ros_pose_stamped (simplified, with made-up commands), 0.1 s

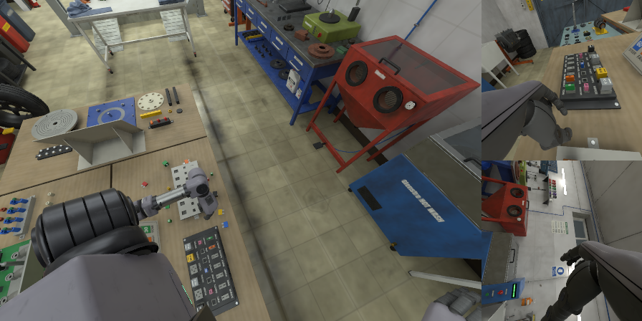R 509 -376 1270, 72 -62 -30, 67 53 52, 96, tips 15 -12 123, 26 105 124, 5 106 125, -16 106 122, -40 102 103. L 158 292 932, -33 9 -94, -10 99 13, 12, tips 15 -28 124, 22 -66 125, 5 -44 73, -11 -40 65, -27 -38 58. Base. Camera 201 51 1763, 31 38 -87, 78 -63 0
right_pose: {position: {x: 0.5086, y: -0.3757, z: 1.2696}, orientation: {x: 0.482, y: 0.647, z: -0.040, w: 0.589}}
right_gripper: {position: 0.0960}
right_thumb: {thumb_x: 0.0150, thumb_y: -0.0121, thumb_z: 0.1231}
right_index: {index_x: 0.0259, index_y: 0.1054, index_z: 0.1244}
right_middle: {middle_x: 0.0050, middle_y: 0.1064, middle_z: 0.1253}
right_ring: {ring_x: -0.0161, ring_y: 0.1062, ring_z: 0.1217}
right_little: {little_x: -0.0397, little_y: 0.1020, little_z: 0.1032}
left_pose: {position: {x: 0.1585, y: 0.2918, z: 0.9320}, orientation: {x: 0.059, y: -0.983, z: -0.058, w: 0.166}}
left_gripper: {position: 0.0118}
left_thumb: {thumb_x: 0.0151, thumb_y: -0.0281, thumb_z: 0.1238}
left_index: {index_x: 0.0222, index_y: -0.0660, index_z: 0.1252}
left_middle: {middle_x: 0.0050, middle_y: -0.0438, middle_z: 0.0728}
left_ring: {ring_x: -0.0113, ring_y: -0.0399, ring_z: 0.0647}
left_little: {little_x: -0.0272, little_y: -0.0385, little_z: 0.0582}
base: {forward: 0.0000, left: 0.0000, turn_left: 0.000}

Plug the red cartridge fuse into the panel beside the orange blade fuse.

right_pose: {position: {x: 0.5086, y: -0.3758, z: 1.2694}, orientation: {x: 0.482, y: 0.647, z: -0.041, w: 0.589}}
right_thumb: {thumb_x: 0.0150, thumb_y: -0.0120, thumb_z: 0.1231}
right_ring: {ring_x: -0.0161, ring_y: 0.1062, ring_z: 0.1218}
left_pose: {position: {x: 0.1950, y: 0.3353, z: 0.9260}, orientation: {x: 0.063, y: -0.982, z: -0.054, w: 0.170}}
left_gripper: {position: 0.0121}
left_thumb: {thumb_x: 0.0153, thumb_y: -0.0278, thumb_z: 0.1238}
left_index: {index_x: 0.0220, index_y: -0.0658, index_z: 0.1251}
left_middle: {middle_x: 0.0050, middle_y: -0.0441, middle_z: 0.0732}
left_ring: {ring_x: -0.0115, ring_y: -0.0399, ring_z: 0.0650}
left_little: {little_x: -0.0272, little_y: -0.0375, little_z: 0.0592}
base: {forward: -0.0001, left: -0.0002, turn_left: 0.000}
